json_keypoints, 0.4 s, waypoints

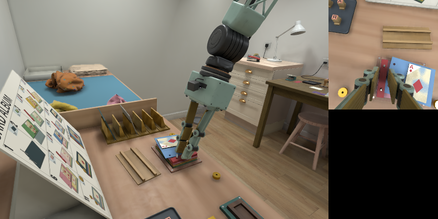R 615 -579 860, 34 0 -94, 0 -100 0, 25. Base. Camera 927 -168 1218, -45 -80 -40, -88 48 3
{"arm": {"points": [573.6, -579.4, 972.3, 614.6, -556.6, 859.5, 614.8, -602.0, 859.5]}, "base": [0.0, 0.0, 0.000]}

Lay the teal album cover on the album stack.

{"arm": {"points": [581.9, -594.0, 1027.2, 623.0, -551.3, 914.5, 623.2, -636.7, 914.6]}, "base": [0.0, -0.4, 0.000]}
